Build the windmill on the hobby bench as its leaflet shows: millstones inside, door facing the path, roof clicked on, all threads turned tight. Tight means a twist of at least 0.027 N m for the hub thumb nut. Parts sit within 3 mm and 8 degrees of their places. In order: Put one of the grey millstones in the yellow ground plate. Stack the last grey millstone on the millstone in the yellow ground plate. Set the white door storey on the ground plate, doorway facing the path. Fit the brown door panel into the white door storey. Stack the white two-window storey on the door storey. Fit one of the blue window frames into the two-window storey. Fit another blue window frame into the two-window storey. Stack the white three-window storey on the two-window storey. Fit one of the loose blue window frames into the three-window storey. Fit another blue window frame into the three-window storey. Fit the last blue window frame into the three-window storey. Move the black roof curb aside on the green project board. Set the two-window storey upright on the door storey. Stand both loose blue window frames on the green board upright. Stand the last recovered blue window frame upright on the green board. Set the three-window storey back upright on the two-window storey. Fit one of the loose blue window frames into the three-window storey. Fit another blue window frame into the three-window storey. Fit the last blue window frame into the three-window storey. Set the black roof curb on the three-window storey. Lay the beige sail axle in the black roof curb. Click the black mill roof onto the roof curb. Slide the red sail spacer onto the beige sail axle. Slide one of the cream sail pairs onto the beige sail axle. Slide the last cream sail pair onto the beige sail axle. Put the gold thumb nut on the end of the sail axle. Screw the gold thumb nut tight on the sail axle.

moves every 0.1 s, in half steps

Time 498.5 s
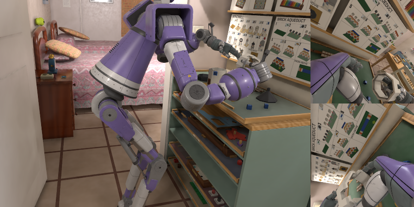C520 R619556546473493596587542527092t515495624i523602625m506601626r490542556e542573471 L603549589510536407405476481096t515510623i524396624m506396625r490459563e520566663

R496496512490492488500 L458482596542526489500r500501504
R494490523480482474500 L457484598544526489500
R491484543472476463500 L456490596543526487500
R484482562468472458500 L456496596543526487500
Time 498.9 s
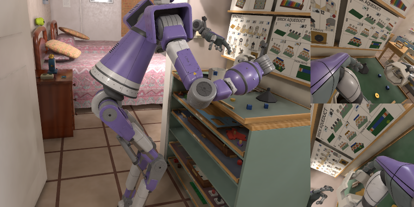C520 R617555552462514591590529533092t515495624i523602625m506601626r490542556e548570471 L594548610499562422401489493096t515510623i524396624m506396625r490460566e512553676

R477478575467470456500 L454502594544524489500
R475478579465470456500 L454506594544524489500
R472478581465470456500 L454512592545526487500
R472478585466470458500 L455516590545526487500
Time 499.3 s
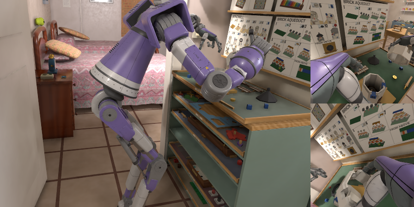C520 R611552568453550573587511548092t515495624i523602625m506601626r490542556e562564476 L584550630494584446400499509096t515510623i524396624m506396625r490460566e501544683

R471476588466470458500 L455522590545526487500
R469478588467472456500 L455526588544526489500
R467482590467470456500 L454530584549526488500
R467484588467470456500 L457530578549528486500
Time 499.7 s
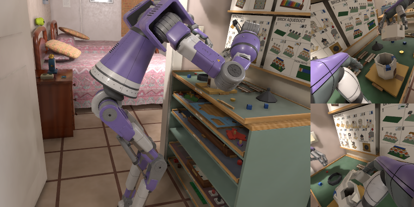C520 R605550586460578547576500565092t515495624i523602625m506601626r490542556e577557490 L575556650496597478404502527096t515510623i524396624m506396625r490460566e488536687

R467486588465470456500t500519502i499489502r500501500 L466524559545526487500
R468492586465470456500 L478518537536522490500
R469500580467470456500 L489508516521512493500
R470508574467470456500
